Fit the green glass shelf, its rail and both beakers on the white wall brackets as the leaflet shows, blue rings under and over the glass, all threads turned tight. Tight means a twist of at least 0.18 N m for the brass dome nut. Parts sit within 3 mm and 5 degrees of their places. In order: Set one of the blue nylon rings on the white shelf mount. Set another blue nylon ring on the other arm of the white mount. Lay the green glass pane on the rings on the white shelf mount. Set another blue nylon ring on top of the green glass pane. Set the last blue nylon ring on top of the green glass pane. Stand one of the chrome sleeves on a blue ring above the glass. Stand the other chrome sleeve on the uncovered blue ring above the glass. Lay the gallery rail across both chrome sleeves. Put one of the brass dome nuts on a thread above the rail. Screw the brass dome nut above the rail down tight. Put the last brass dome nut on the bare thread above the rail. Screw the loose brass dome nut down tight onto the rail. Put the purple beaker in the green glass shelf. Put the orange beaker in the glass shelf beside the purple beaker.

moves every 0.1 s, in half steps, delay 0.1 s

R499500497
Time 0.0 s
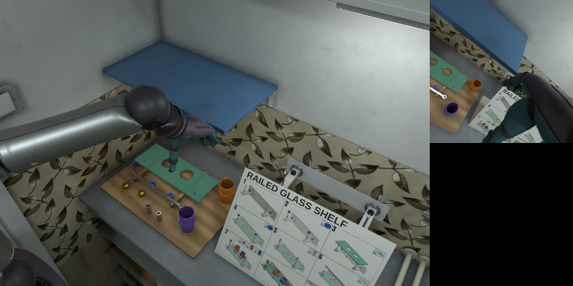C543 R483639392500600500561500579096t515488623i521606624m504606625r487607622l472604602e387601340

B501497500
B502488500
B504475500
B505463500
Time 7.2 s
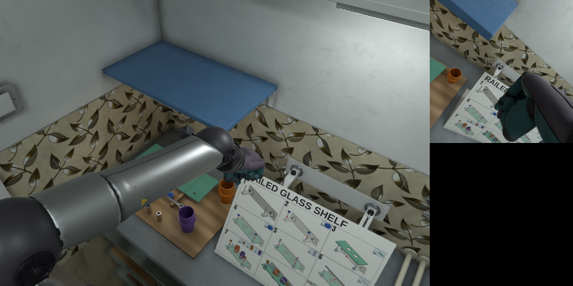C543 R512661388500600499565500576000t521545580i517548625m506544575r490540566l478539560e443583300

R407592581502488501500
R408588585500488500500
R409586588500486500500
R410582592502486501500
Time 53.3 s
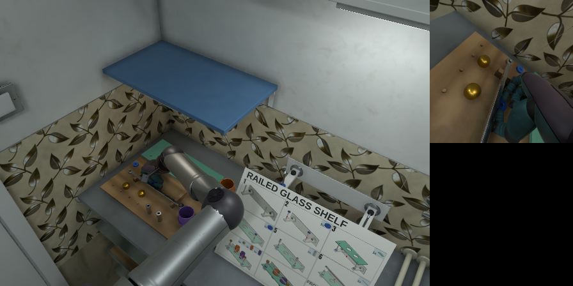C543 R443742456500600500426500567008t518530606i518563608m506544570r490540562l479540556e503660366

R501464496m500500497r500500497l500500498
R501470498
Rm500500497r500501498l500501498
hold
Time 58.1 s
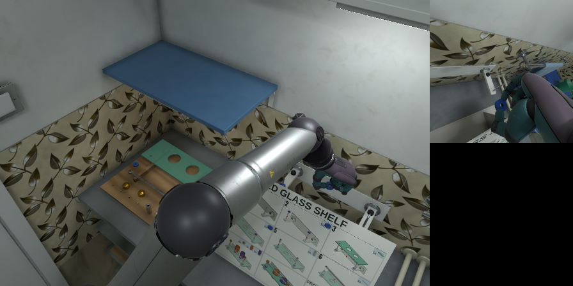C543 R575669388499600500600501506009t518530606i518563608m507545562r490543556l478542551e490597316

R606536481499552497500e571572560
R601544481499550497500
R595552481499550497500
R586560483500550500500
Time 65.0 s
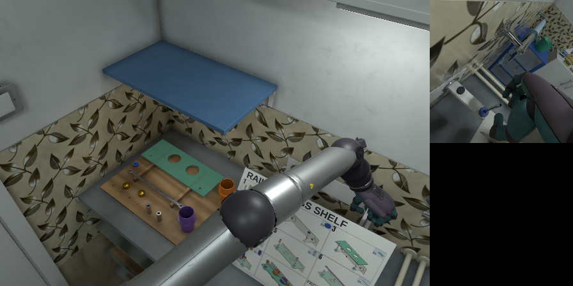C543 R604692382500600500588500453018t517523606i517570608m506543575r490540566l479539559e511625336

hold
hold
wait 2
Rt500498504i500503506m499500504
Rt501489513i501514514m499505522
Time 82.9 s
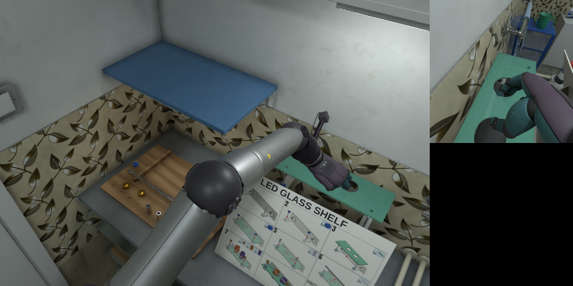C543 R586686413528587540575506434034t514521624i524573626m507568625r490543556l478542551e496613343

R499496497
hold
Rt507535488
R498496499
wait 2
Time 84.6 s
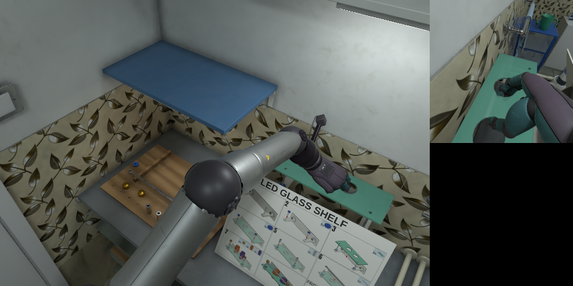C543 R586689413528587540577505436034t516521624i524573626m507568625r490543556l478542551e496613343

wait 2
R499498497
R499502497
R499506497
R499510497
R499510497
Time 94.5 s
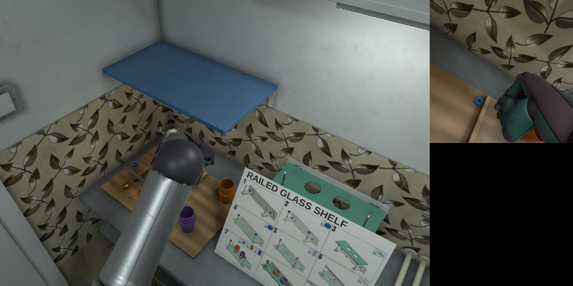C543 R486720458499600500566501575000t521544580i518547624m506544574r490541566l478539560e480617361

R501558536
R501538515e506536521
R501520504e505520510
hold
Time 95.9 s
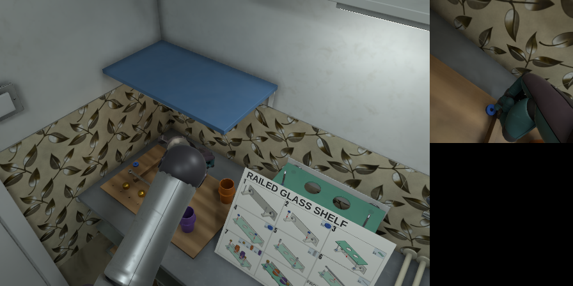C543 R486733465500600500561500579000t521544580i518547624m506544574r490541566l478539560e481629369

R503514497
R503514497
R501514496
R501512496
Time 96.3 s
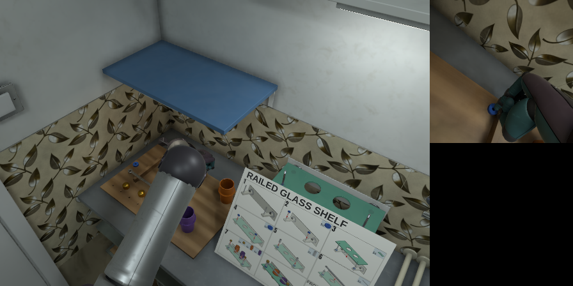C543 R486735465500600500561500579000t521544580i518547624m506544574r490541566l478539560e481630370

R501510496
R501508496
R499508497
R501498498i499501500
hold
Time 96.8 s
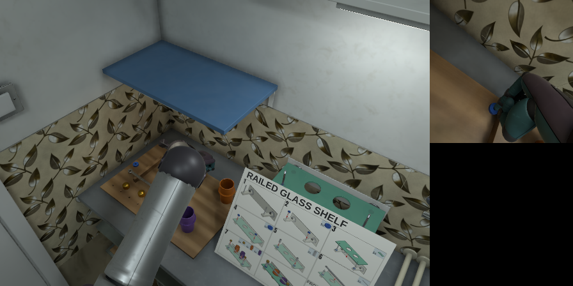C543 R486736465501600500561500579000t521544580i518547624m506544574r490541566l478539560e481631371

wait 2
R499496496
hold
Ri500502501
R499500497
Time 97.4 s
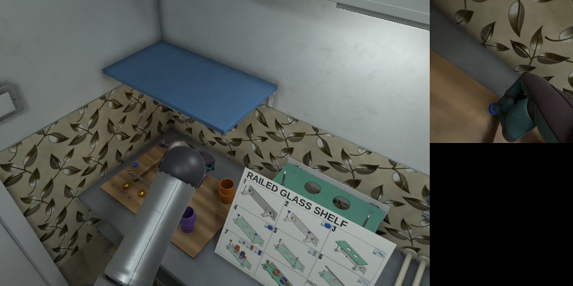C543 R486736465500600500561500579000t521544580i518546624m506544574r490541566l478539560e481631371

R501504498
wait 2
Ri499502501
R499504496
Ri499503501
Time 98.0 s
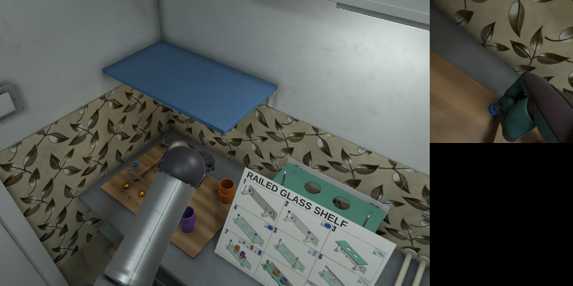C543 R486737465500600500561500579000t521544580i518546624m506544574r490541566l478539560e481631371

hold
Ri499504501
R499504497
R496504499
R487502506
R477502513
R468502519i499505502
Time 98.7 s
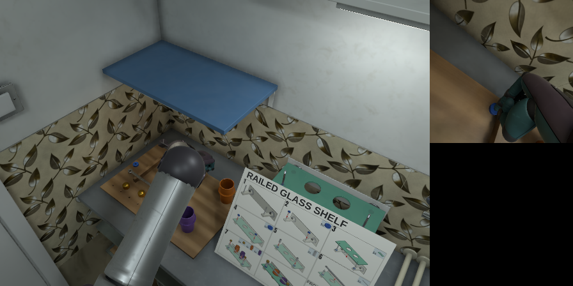C543 R486737465501600500561500579000t521544580i518546624m506544574r490541566l478539560e481631371

R463502523
R460504525i499506502
R460504525
R466504520i499503501
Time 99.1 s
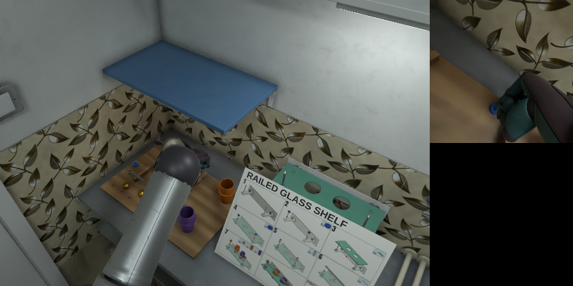C543 R481736468501600500561500579000t521544580i517548625m506544574r490541566l478539560e478633373

R476506515i499503501
R485504508i499502500
R491502503
R494498500i499501500
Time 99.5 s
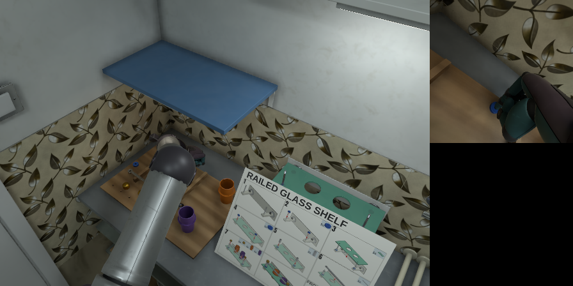C543 R477736472501600500561500579000t521544580i517549625m506544574r490541566l478539560e475635375

R497492497i499506502
R499488497i500501501
R499482496i500499500
R501472498i501495499
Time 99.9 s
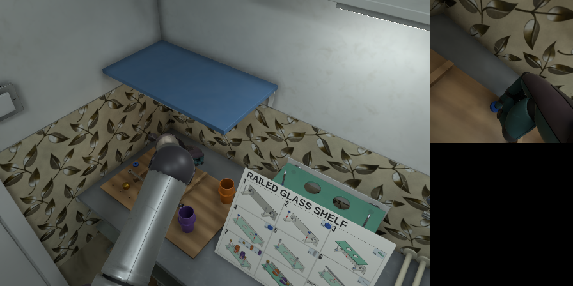C543 R476736472500600500561500579000t521544580i516553626m506544574r490541566l478539560e475635375

R501464496
R501462496e510488491
R501464496i500499500
R499474497
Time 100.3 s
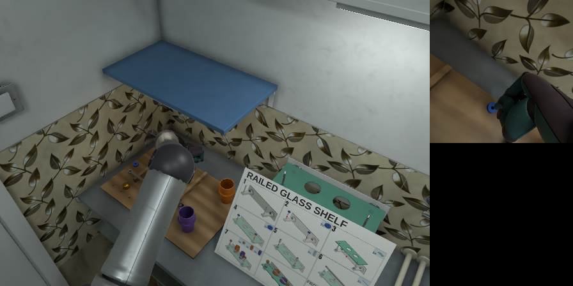C543 R476732472500600500561500579000t521544580i517548625m506544574r490541566l478539560e475632374

R499484497
hold
hold
hold
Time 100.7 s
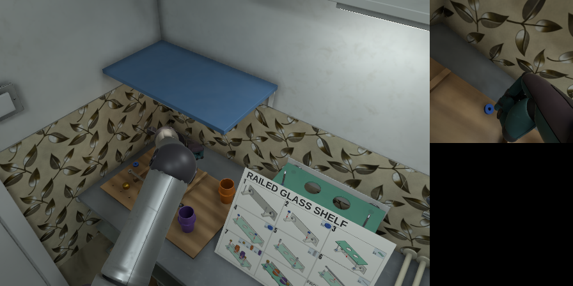C543 R476729472500600500561500579000t521544580i517547624m506544574r490541566l478539560e476631373

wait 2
Rt500501505i499507502
Rt498495525i497524505
Rt496473541i497543503
Rt495449536i499550498
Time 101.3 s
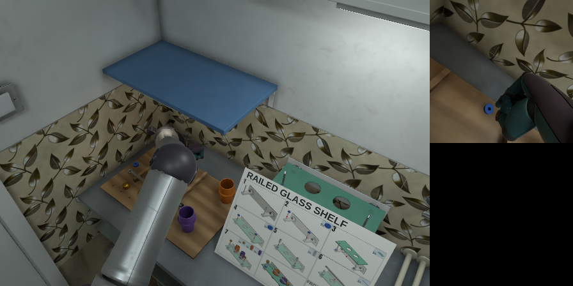C543 R476728472500600500561500579000t520543596i516561628m506544574r490541566l478539560e476631373

Rt496453518i500537495
Rt498469502l501501500
Rt499487498
hold
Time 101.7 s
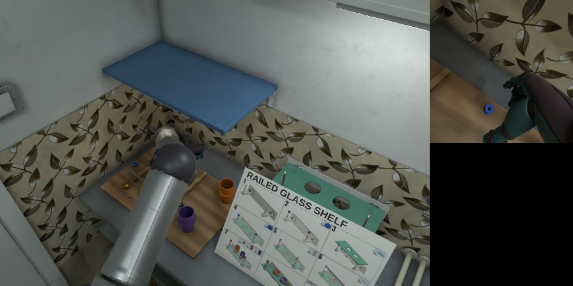C543 R476728472500600500561500579068t515491624i515605624m506544574r490541566l479539560e476631373

hold
R501498498500502500500t500511501i500494501
R501498498500506500500i500488501
R501500498500512500500t500513500i500488501
R501502498502518501500t500510496i500492499
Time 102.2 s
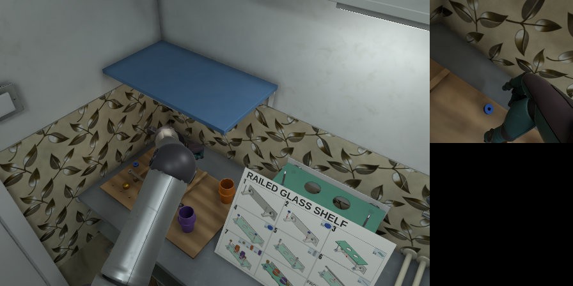C543 R476729472500600500562500578056t515498624i515595626m506544574r490541566l479539560e476631373

R501504498502528501500t500511490i500490489
R501506498500536500500t501512484i501488484
R500506500500542500500t501510486i501490484
R500506500500544500500t501512491i501491491
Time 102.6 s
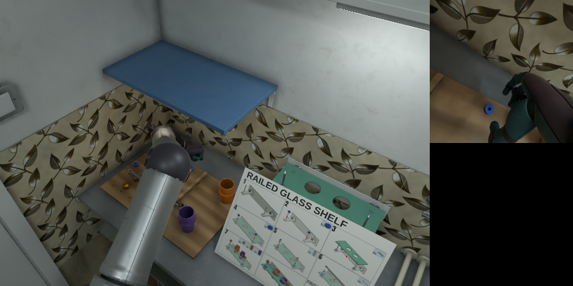C543 R476730472500600500573500568033t516514612i516580613m506544574r490541566l479539560e473632375

R503504499500546500500t500504499i500500501
R501504498500546500500t500508498i501492498m500500498r500500498l500500498
R501504498500546500500t501502499i501495499m500499500r499500500l500499500
R500504500500546500500i500500498m500500501
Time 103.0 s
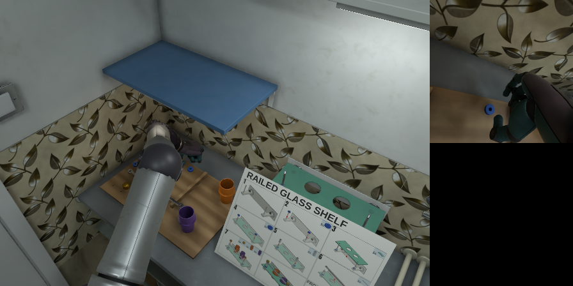C543 R477730472500600500587500549020t516523607i516572608m506544573r490541565l479539559e468636378

R500504500500548500500i500499500m500500501r500500501l500500501
R501504498501546498500i500499500
R501508498500544500500t499504499i501491498m500500498r500500498l500501499
R501512498501538498500t499501500i500499500m499500500r500499500l501500500e478556522
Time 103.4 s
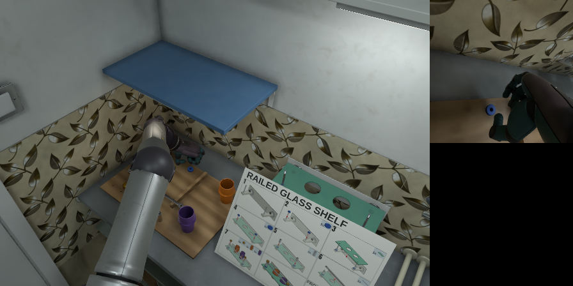C543 R477731473500600500597500526019t517523606i517570607m506544574r490540566l479539560e463642382

R501516498500526500500t500505500i501496499m500500499r500500499l500500499
R501520498500516500500t500499501i499503501m500500501r500500501l500500501
R501518496
R501514498
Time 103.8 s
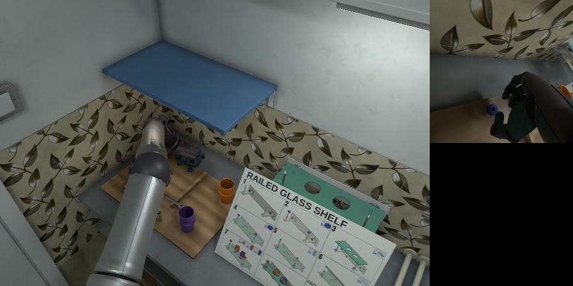C543 R477734473500600500599500512015t517526606i517568607m506543574r490540566l478539559e460648385

R501510498
R501506498
hold
R499500496
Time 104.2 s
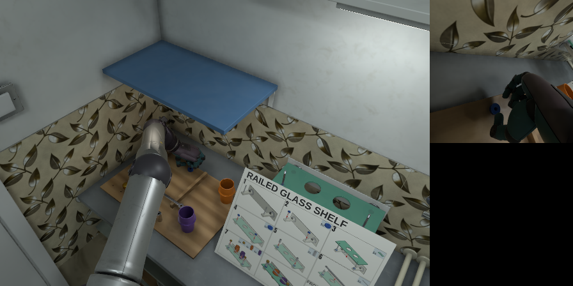C543 R477736473500600500599500511017t517524606i517570608m506544574r490540566l478539560e460650385

hold
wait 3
R501498498
R501500498
R501504498
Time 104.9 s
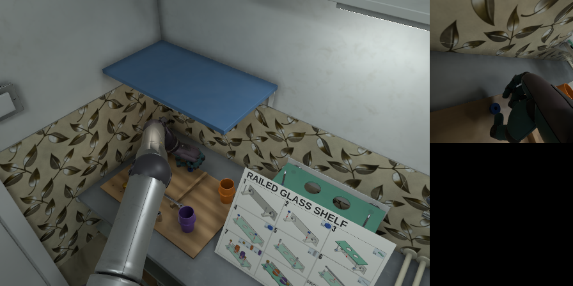C543 R477736473500600500599500511017t517524606i517570608m506544574r490540566l478539560e460650385

R501508498
R501510496
R501512496
R501512496
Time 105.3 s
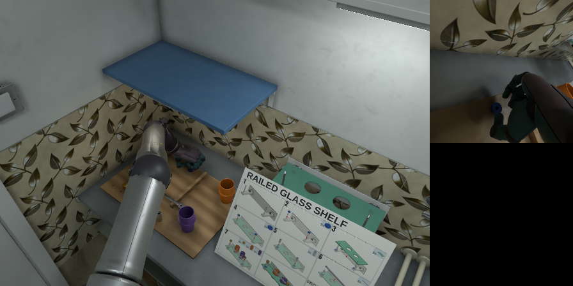C543 R477738473500600500599500511017t517524606i517570608m506544574r490540566l478539560e460651385

R501512496
R501512498
R501512498
R501512498
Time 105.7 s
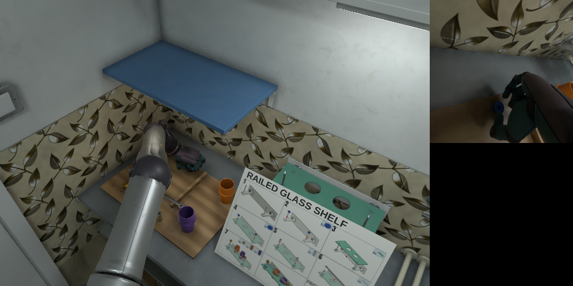C543 R477740473500600500599500511017t517524606i517570608m506544574r490540566l478539560e460653386

R501512496
R499510496
R499510496
R499508496
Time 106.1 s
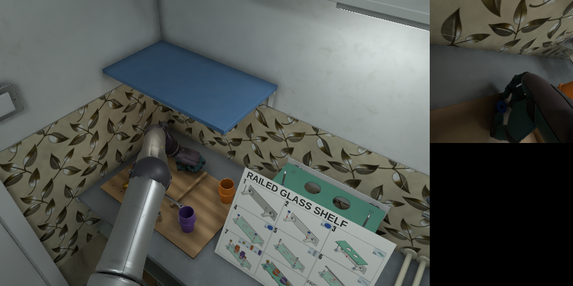C543 R477742473500600500599500511017t517524606i517570608m506544574r490540566l478539560e460654386

R501508498
R501508498
R501508498
R501498498i500501501
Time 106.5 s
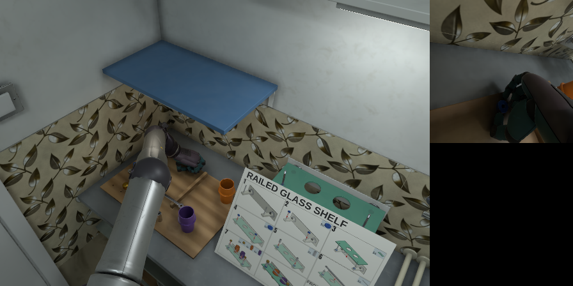C543 R477743473500600500599500511017t516524606i517569607m506544574r490540566l478539560e459655386

hold
hold
R499498496
hold
Ri499501501
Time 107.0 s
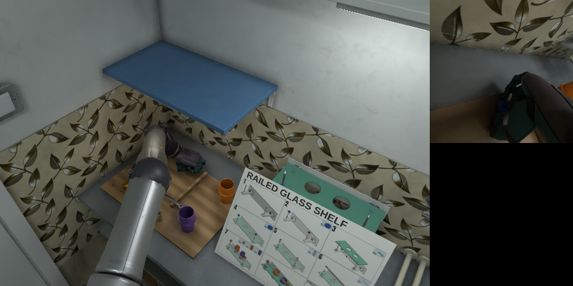C543 R477743473500600500599500511017t517524606i517569607m506544574r490540566l478539560e459655386

Rt501505500i500496501
hold
Ri501495500
Ri500495500
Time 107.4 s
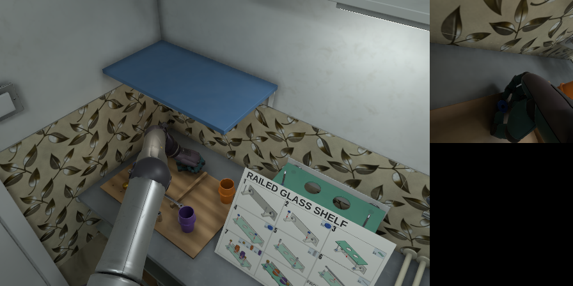C543 R477743473500600500599500511013t517527606i517567608m506543574r490540566l478539560e459655386

Rt500501500i500495500
Rt500499500i500499500
Rt500500499i500499499m500500499r500500499l501500499
Rt500503498i501497498m500500497r500500497l501500497
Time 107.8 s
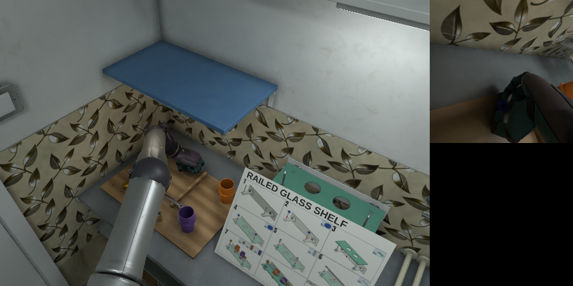C543 R477743473500600500599500511010t517528606i518564608m506543574r490540566l478539560e459655386

hold
R501494498t500504499i500495499m500500497r500500497l501500497
R501486498i500495499m500500497r500500497l501500498
R501476498m500500497r500500497l500500498
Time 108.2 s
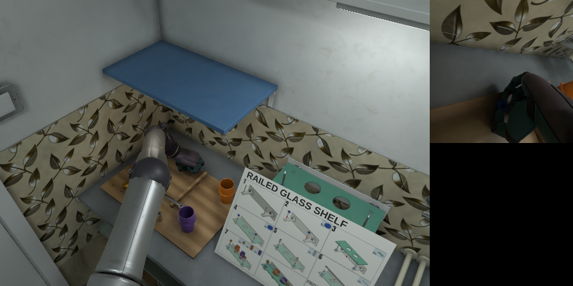C543 R477743473500600500599500511009t517530606i518563608m506544571r490540563l479539556e459655386

R501466496i501495498m500500497r500500497l500500498
R501464496
R501466496m500500497r500501497l500501498
hold
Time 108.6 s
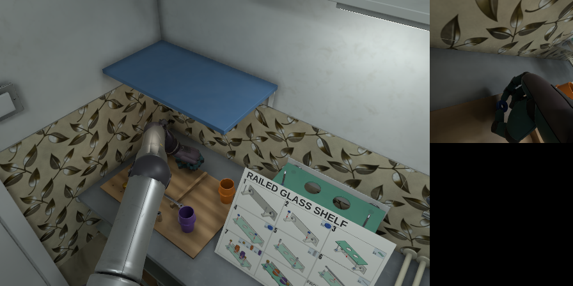C543 R477738473500600500599500511009t517530606i518563608m506544567r490540560l479540554e459652386

R499486497m500500497r500501498l500501498
hold
Rm500501498r499501498l500501498
hold
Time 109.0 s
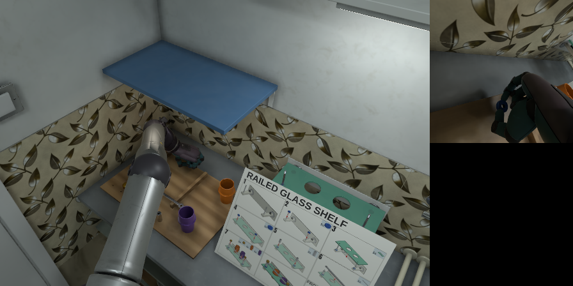C543 R477737473500600500599500511009t517530606i518563608m506544564r490541557l478541552e460650385

hold
R496494518500496500500r500502499
R491494539500492500500
R488498555500480500500
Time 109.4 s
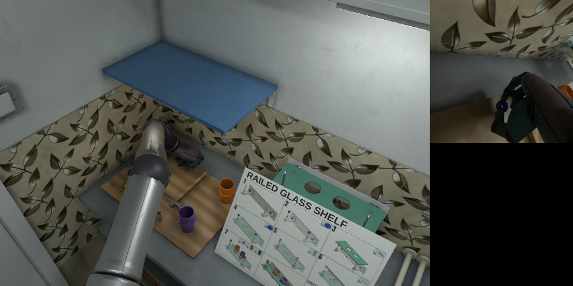C543 R477736474500600500599500512009t517530606i518563608m506545563r490543556l478542551e459651385

R490506560500466500500
R496508549501456498500
R504510537503450499500
R509510524502448501500
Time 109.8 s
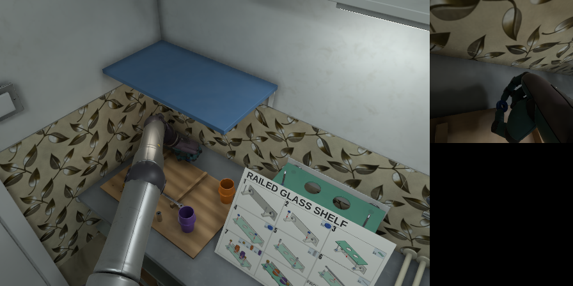C543 R475737483500600499596500529009t517530606i518563608m506545563r490543555l478542551e456659388

R514508515502446501500
R519504506502446501500
R522502499502446501500e561464482
R525498494502448501500
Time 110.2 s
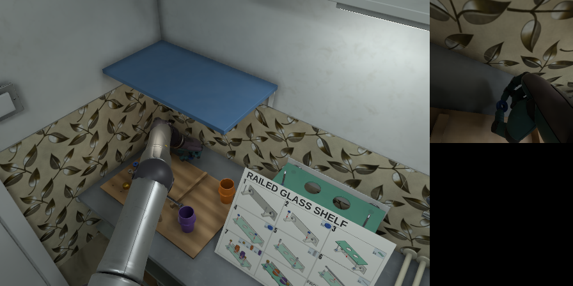C543 R477739486500600500584500554009t517530606i518563608m506545563r490543555l478542551e461655386

R527496488500448500500
R531492483500448500500
R535488478500448500500
R539484471502448501500
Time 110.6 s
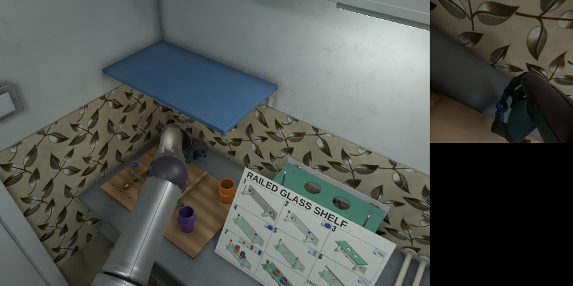C543 R481738485500600499566500575009t517530606i518563608m506545563r490543555l478542551e471650382

R543480466502448501500
R549474462502448501500
R553468455500448500500
R562460447500446500500e612492426
